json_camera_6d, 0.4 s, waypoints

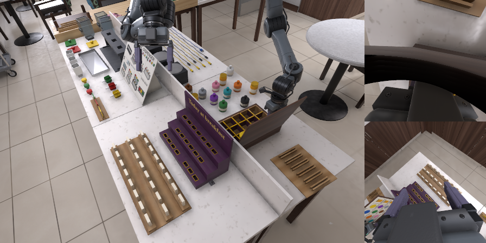R -93 -180 739, -1 99 12, -99 -2 10, 94. L 448 -16 1115, 6 67 74, -87 39 -29, 16. Base. Camera 922, -6 -68 -73
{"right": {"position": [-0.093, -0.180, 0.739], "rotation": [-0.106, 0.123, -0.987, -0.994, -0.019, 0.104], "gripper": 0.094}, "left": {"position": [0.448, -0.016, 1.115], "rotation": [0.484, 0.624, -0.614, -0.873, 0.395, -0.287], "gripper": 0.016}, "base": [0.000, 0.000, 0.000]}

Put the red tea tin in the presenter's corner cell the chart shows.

{"right": {"position": [-0.093, -0.180, 0.739], "rotation": [-0.106, 0.123, -0.987, -0.994, -0.019, 0.104], "gripper": 0.094}, "left": {"position": [0.449, -0.011, 1.121], "rotation": [0.483, 0.623, -0.616, -0.874, 0.393, -0.288], "gripper": 0.056}, "base": [0.000, 0.000, 0.000]}
